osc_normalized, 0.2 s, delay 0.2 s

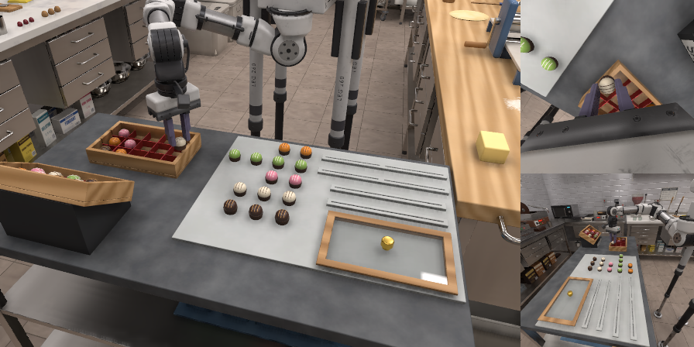R 694 -119 97, -1 0 -100, 88 -48 -1, 28. Base. Camera 1403 371 603, -75 -30 -59, -37 93 0

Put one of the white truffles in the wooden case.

[-0.109, -0.273, -0.002, 0.005, -0.003, -0.379, 0.55, 0.000, 0.000, 0.000]
